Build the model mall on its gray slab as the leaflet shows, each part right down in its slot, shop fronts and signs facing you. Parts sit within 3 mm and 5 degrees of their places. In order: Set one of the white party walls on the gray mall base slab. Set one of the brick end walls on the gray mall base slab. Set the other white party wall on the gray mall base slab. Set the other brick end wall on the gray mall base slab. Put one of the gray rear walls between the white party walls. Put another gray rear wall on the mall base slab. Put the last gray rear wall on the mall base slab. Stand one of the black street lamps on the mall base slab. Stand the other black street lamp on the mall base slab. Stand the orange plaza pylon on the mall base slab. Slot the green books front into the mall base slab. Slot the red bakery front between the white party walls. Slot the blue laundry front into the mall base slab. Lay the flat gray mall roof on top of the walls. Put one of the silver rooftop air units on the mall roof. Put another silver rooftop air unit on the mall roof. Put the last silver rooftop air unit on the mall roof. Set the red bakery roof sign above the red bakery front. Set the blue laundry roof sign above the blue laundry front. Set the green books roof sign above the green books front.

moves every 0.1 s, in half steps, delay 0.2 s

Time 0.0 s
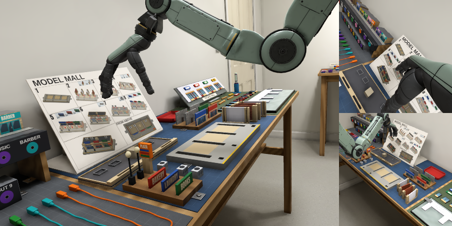C512 R467519438500600500401500517115t519487648i527625649m505626650r484626645e570502412

hold
B495500498
B484500494
B470500489
B460501485
B455501483
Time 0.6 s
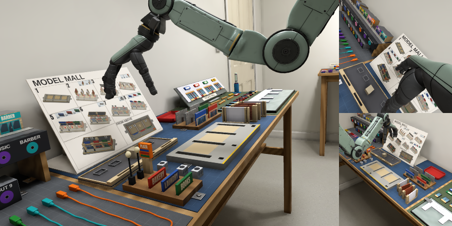C512 R473520440501600500402501518115t519487648i527625649m505626650r484626645e576501412

B457501485
B464500488
B477500492
hold
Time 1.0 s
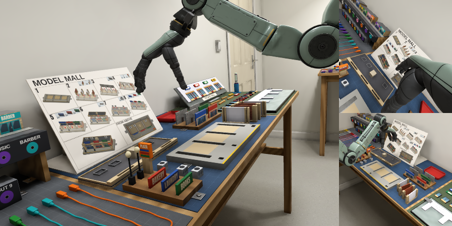C512 R496519444500600500403500523115t519487648i527625649m505626650r484626645e596502412

hold
hold
hold
hold
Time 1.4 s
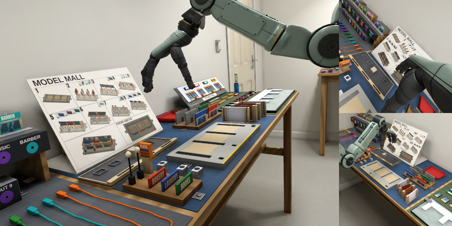C512 R497520445500600500403500523115t519487648i527625649m505626650r484626645e598502412

hold
hold
Ri501500500m501500500r500485501
Ri502500500m502500500r500454492
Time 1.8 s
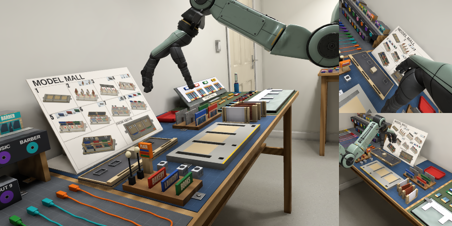C512 R498519445500600500403500523115t519487648i527625649m505626650r484626645e598502412

Ri503500500m502500500r502428461
Rm502500500r503441442
Rr503472449
hold
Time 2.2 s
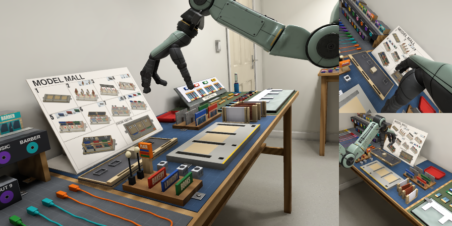C512 R498519445500600500403500523115t519487647i530625649m507626650r485553609e598502412

Rr500499492
Rt500501500i500498501m500499500r500500495
R509500506500504500500t500504501i500493501m500496500
R520502516498512501500t500507501i500490501m500492500r500501497
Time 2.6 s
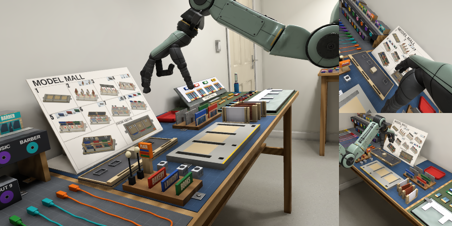C512 R498519445500600500403500523115t520487648i530625649m508626650r487548583e598502412

R532504527497518502500t500509501i500489500m500490500
R541506533497524502500t500510500i500490499m500489500
R544508538497526502500t500510500i500490500m500490500
R545508540496526500500t500511500i500490500m500489500
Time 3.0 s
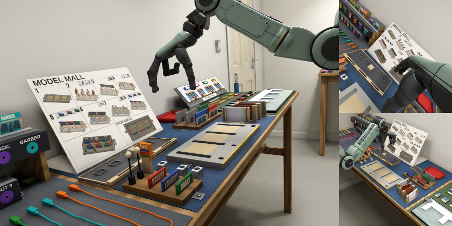C512 R504520450499600498407499536096t520498649i530611650m508615650r487548580e602504411

R547506539496528500500t500511500i500490500m500489500
R547508539498528501500t500511500i500489500m500489500
R547508539498528501500t500511500i501489500m500489500
R546508537498526501500t500510500i501489500m500489500
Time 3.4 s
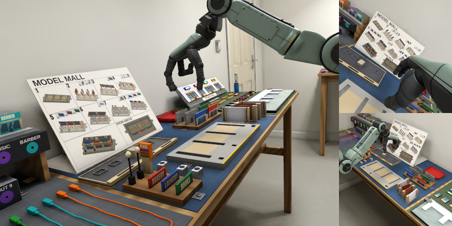C512 R514522459496600496416499555069t520511649i530598650m508601650r487549580e609507411

R544506538499526503500t500510500i500489500m500489500
R545508540498528504500t500509500i500489500m500489500
R547510539497528502500t500509500i500489500m500489500
R546510537498526501500t500510500i500489500m500489500
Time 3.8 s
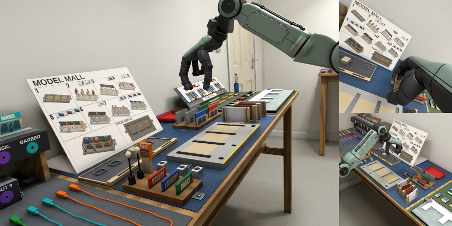C512 R524523467493600495430499571043t520523649i531584650m508587650r487549580e615509411

R546510537499526503500t500510500i500494500m500490500
R546510537499526503500t500511500i500496500m500495500
R546510537498528501500t500501499i500498499
R546510537499528503500t500507497i499494498m500495498r500500498
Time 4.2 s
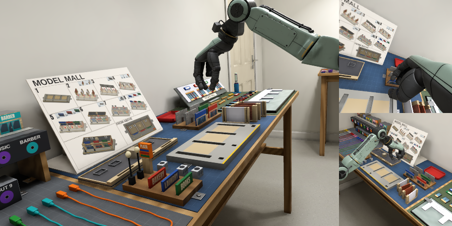C512 R534526476490599495445499584020t520535649i531574650m508574650r487549580e620511410

R546512537499526503500t500501500i499500500m500498500r500500499
R546514537499526503500t500502500i499500500m500499499
R546512537499528503500t501507499i500497500m500497499r500500498
R546512537499528503500t501516495i499492498m500492497r500500496
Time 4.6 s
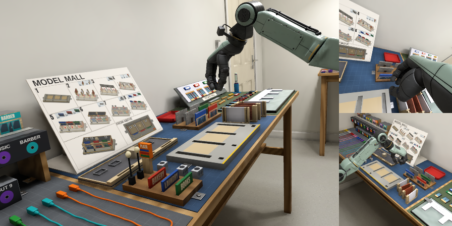C512 R544528484486599496464498593014t520538648i530571650m508572649r487549579e624512409

R546514537499526503500t501514496i499494498m500493498
R544516536499526503500t499494502i501505501m500504502r500500503
R544514536500526504500
R546514537502526503500
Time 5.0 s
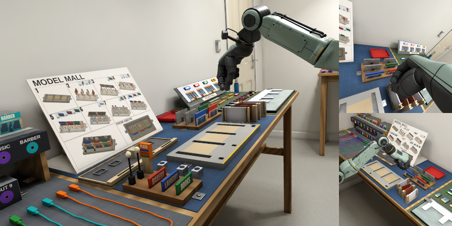C512 R554531493483598498484499599000t520550645i529567648m508566648r487548576e628513409

R544514536501526502500
R544514536501528502500t500499501
R543516537500528504500
R544518536500526504500
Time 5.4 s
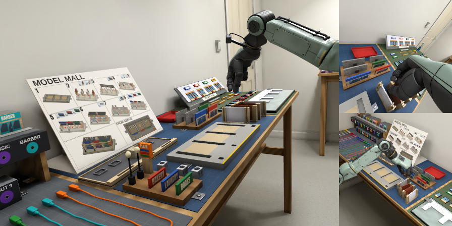C512 R564534501480598503504498600014t519540648i531572650m508572650r487549580e630513409

R544516536502526503500
R544516536504526502500
R544516536501526502500
R544516536501526502500
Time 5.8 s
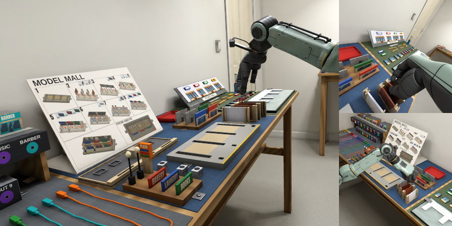C512 R573538509478597508524498597014t520540649i531572650m508572650r487549580e632514410

R541518533502524503500
R536522529502522503500
R526522521503518501500
R515520512502510499500
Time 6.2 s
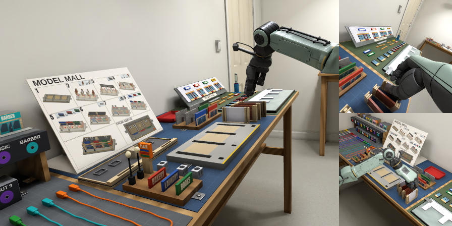C512 R583542517477597512542498591014t520540649i531572650m508572650r487549580e632513411

R506514506
hold
hold
R502508496500502500500
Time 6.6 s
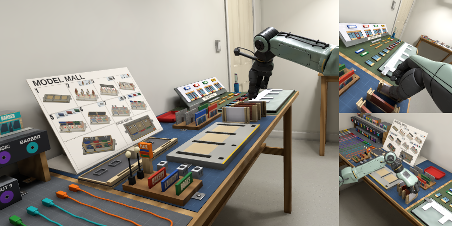C512 R585545519478597514546498589014t520540649i531572650m508572650r487549580e632513412

R506520494
R505530497
R503534498
R502534499
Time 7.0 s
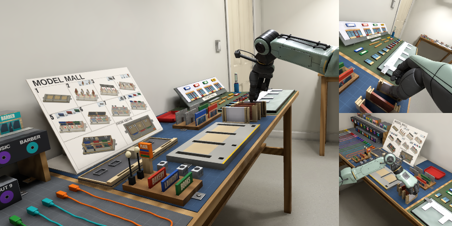C512 R586549518478597514547498588014t520540649i531572650m508572650r487549580e633514410

R502526499
R500514500
R500504500
hold
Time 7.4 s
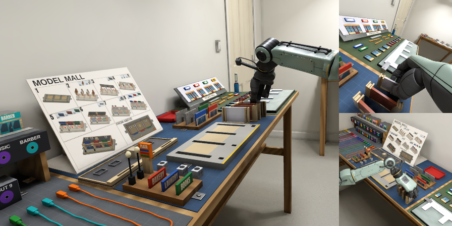C512 R586555518478597514547498588014t520540649i531572650m508572650r487549580e634514409

Rt500503500i500499500m500498500
Rt500506500i500495500m500495500
Rt500506500
Rt500506500i500495500m500495500
Rt500505500i500495500m500495500
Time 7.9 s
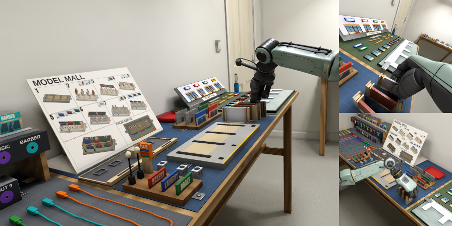C512 R586555518478597514547498588007t520543649i531570650m508569650r487549580e634514409

Rt500500499i500497500m500498500
Rt500506498i499498499m500498499r500500499
Rt501511496i499497498m500497497r500500497
Rt501516495i499496498m500495497r500500496
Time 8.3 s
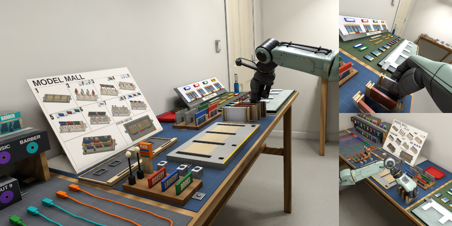C512 R586555518478597514547498588003t520544649i531566650m508566651r487549580e634514409

Rt501514495i499495498
Ri499494498m499494497r500500497
Rt501512496r500500497
Rr500500497
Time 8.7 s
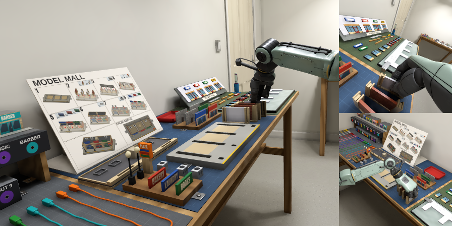C512 R586555518478597514547498588000t520547648i531567650m508567650r487549576e634514409

R500496500i498494498r500501497
R500480500r500501497
R500458500
R499438498r500501497
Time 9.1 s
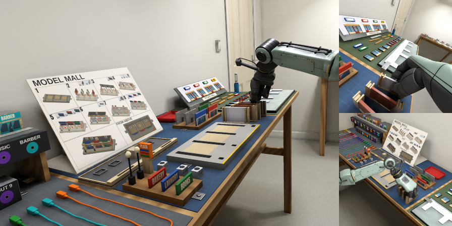C512 R586554518478597514547498588000t519547648i531567650m508566650r487549572e634514409

R498428497
R487430484500502500500
R474440467r500501498
R456456447500502500500
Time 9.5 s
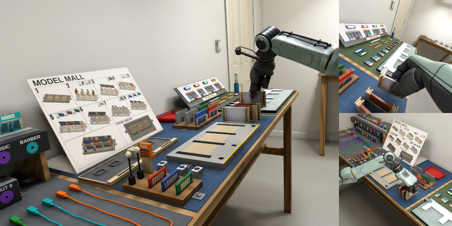C512 R585541517478596515547497588000t519547648i530567650m508566649r487550569e632513411

R444470432502502499500
R437482421502504499500
R435490418
R434498416499504498500
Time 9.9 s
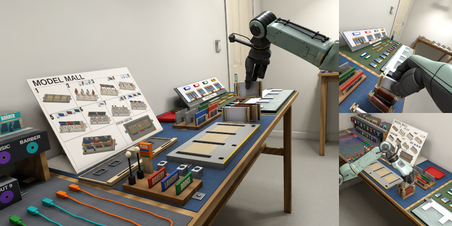C512 R575531505478596516549496587000t519547648i530567650m508566649r486551567e629513408

R435506418
R436516420498504501500
R436526420498504501500
R436532420500502500500
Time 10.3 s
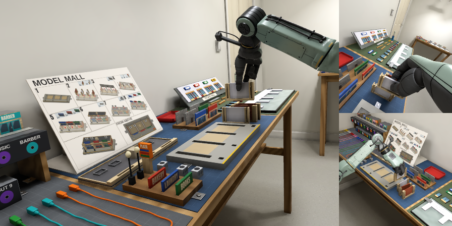C512 R561531487480596518551495586000t519547648i530567650m508566649r486551567e625513403

R438536423499502498500
R439540425499504498500
R443540430
R453534442500502500500
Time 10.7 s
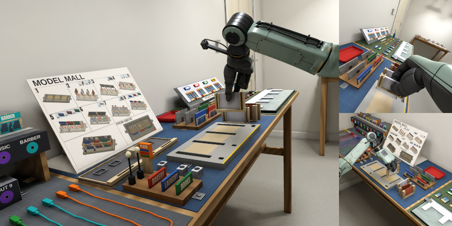C512 R548539470481596519554494584000t519547648i530567650m508566649r486551567e620513400

R468526459
R483518478498500501500
R493510493
R499504498
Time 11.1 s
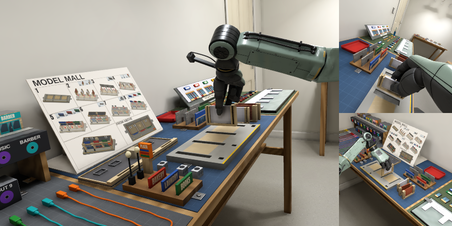C512 R538546458482596520555493583000t519547648i530567650m508566649r486551567e617512398

hold
hold
hold
R499504498501500502500
R500508496504498502500
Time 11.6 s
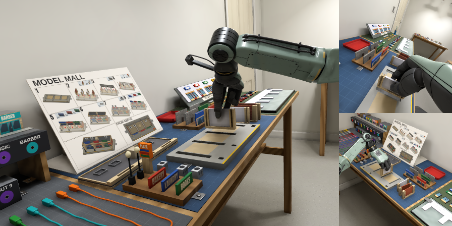C512 R538547458481596519555494583000t519547648i530567650m508566649r486551567e617512398

R500512496
R499514498
R500516500501500502500
R500516500
